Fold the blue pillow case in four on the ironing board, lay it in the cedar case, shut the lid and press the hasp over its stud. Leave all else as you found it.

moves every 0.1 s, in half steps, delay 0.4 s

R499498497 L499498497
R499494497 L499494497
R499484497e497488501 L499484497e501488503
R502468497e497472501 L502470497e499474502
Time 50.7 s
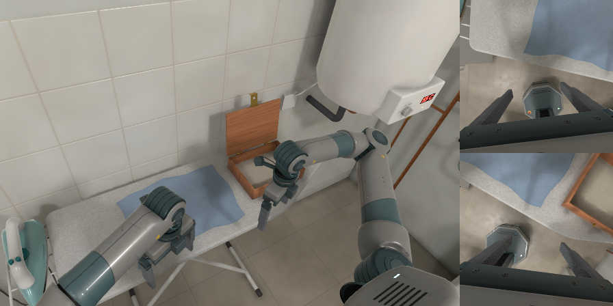C543 R553709404500600500562500578128e627660439 L477703354500600500562500578128e434645282

R502452497e497454501 L502452497e499456502
R502438497e497440501 L502438497e499442502
R501426496e497434501 L499426497e502434501
R499424497e494434501 L499424497e502434501
R499430497e494438501 L499430497e502438501
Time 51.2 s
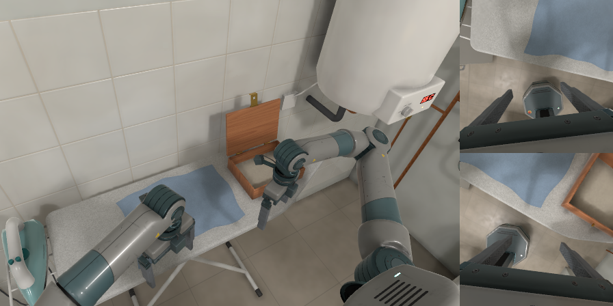C543 R553707404500600500562500578128e627658439 L476701354500600500562500578128e434643282

R499436497e497442501 L499436497e502442501
R501446498e497450501 L501446498e501450503
R501444498e497448501 L502446497e501450503
R501442498e497446501 L502444497e499448502
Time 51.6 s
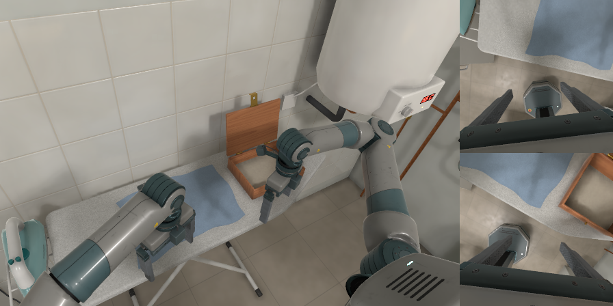C543 R553696404500600500562500578128e627648439 L477690354500600500562500578128e434634282

R501440496e497442501 L501440496e500444500
R501444496e497446501 L499444497e500448500
R501448496e497450501 L499448497e499452502
R499452497e497452501 L499452497e499454502
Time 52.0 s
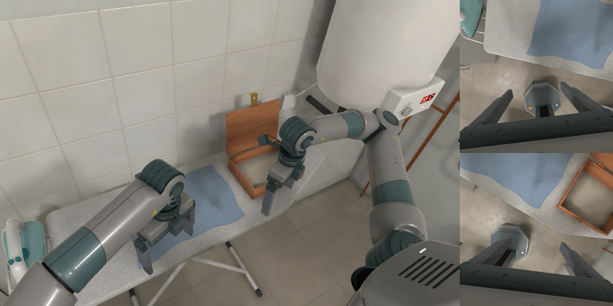C543 R553687404500600500562500578128e627639439 L477681354500600500562500578128e434625282

R499460497e499456502 L499460497e499458502
R502474497e500470500 L501474496
R502486497
hold
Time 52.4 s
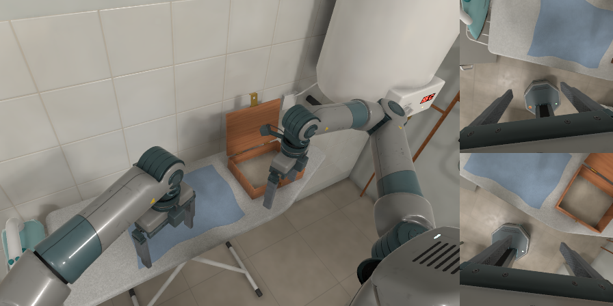C543 R553678404500600500562500578128e627631439 L477672354500600500562500578128e434616282

hold
hold
B502501498
B510504489
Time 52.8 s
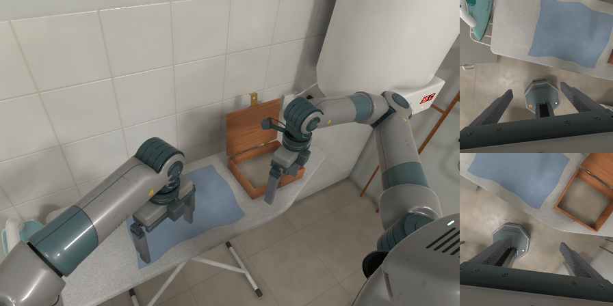C543 R553674404500600500562500578128e628625438 L477668354500600500562500578128e434610282

B523509475
B534514463
B541516457
B542516456
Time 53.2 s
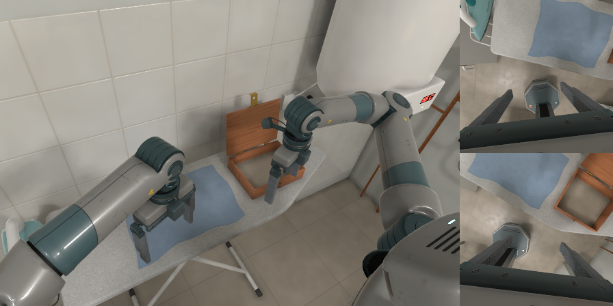C543 R553673404500600500563500578128e628625438 L477667355500600500562500578128e433610282

B538514461
B527511470
B514505483
hold
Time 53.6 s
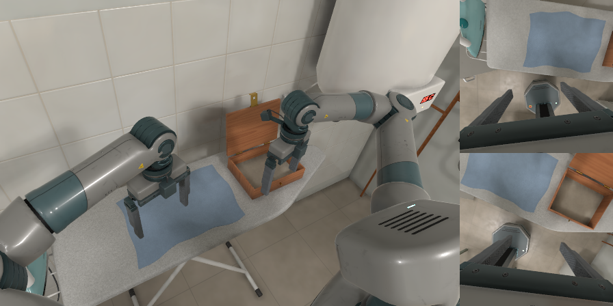C543 R551674412500600500571500571128e630625438 L470668372500600500571500571128e421610301

hold
hold
hold
hold
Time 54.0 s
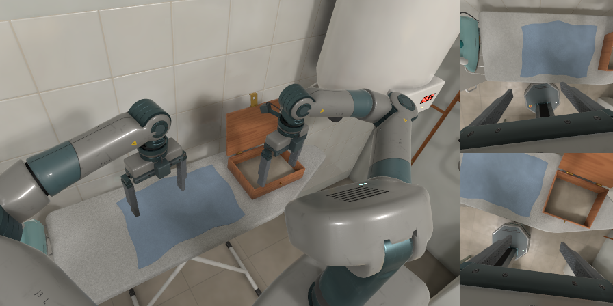C543 R552674417500600500576500565128e633625436 L467668383500600499576500565128e412610320

hold
hold
hold
hold
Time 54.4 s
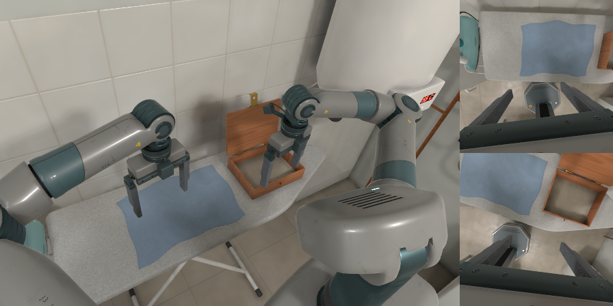C543 R553673416500600500576500565128e633625436 L468667382500600500576500565128e412610319

hold
hold
R495500497500500500497 L498500499500500500497
R475506498500502500500 L499508502500502500500
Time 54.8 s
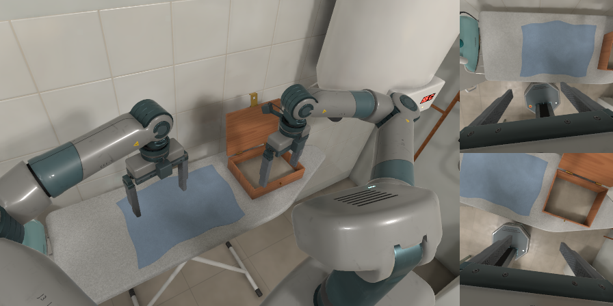C543 R552673417500600500576500565128e632625436 L468667382500600500576500565128e412610320

R451516499500504500495 L498518506500504500495
R418528501500506500500 L497534512500506500500
R394542502500506500494 L492548519500506500494
R377556501500508500500 L491564521500508500500
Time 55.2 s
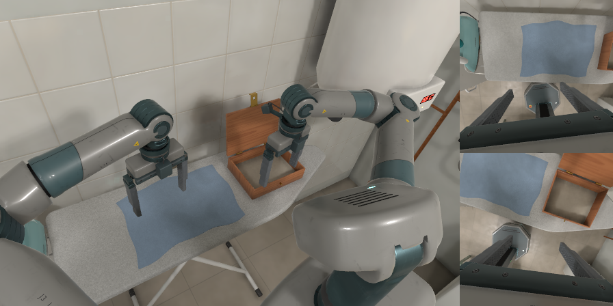C543 R552674417500600500576500565125e632625436 L468668383500600500576500565125e412610320

R375566501502510501493 L493576522502510501493
R377578501502510501500e379536524 L496588521503510499500
R385590501502510501493e386542516 L497600519503512499493e501544510
R396602501502512501500 L496614517500512500500e503574514
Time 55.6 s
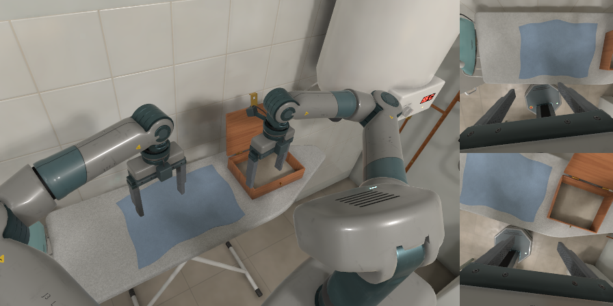C543 R540678417500600499578500563114e621626441 L467673385500600499578500563114e412613321

R411614501502512501494 L495626516500512500494e502582511
R431620500502512501500 L495636511500512500500
R448620499502512501496 L496636507502512501496
R468608498502510501500 L499622504502510501500
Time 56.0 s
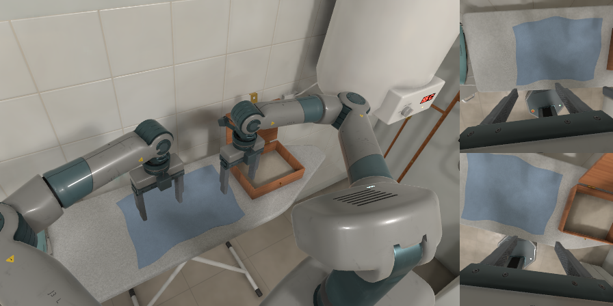C543 R520691418501600499581500558100e602631445 L466688389500600500581500558100e413621323

R482588498501508503500 L500600500503508499500
R494558498 L501564498
L502534497
hold
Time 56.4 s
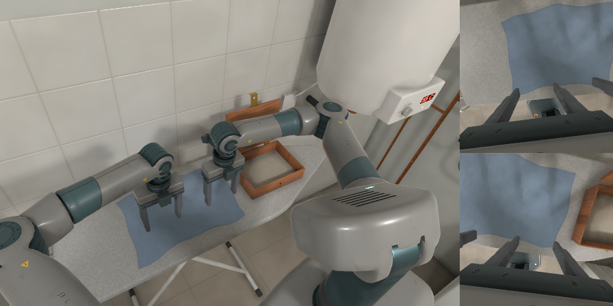C543 R509710418501600500585499553090e590641445 L465709391500600499585500553090e413634325

hold
hold
L499498497
R499498497
